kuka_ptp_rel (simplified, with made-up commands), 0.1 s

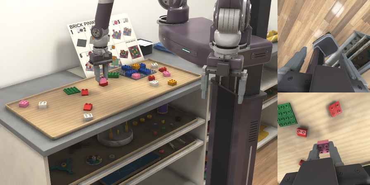R joints 46 29 71 65 3 15 35, 297 -427 85, 1 0 -100, -99 -12 -1, 30. L joints 50 1 28 141 1 10 -5, 188 336 280, 1 1 -100, 71 -71 0, 94. Torso joints 839. Base. Camera 832 1162 742, -38 -83 -40, -91 42 -1

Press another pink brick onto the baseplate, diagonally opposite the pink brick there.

R: PTP_REL {A1 4.69, A2 0.32, A3 -0.47, A4 -0.34, A5 -0.09, A6 0.47, A7 -5.91}
R: GRIP(0.0)
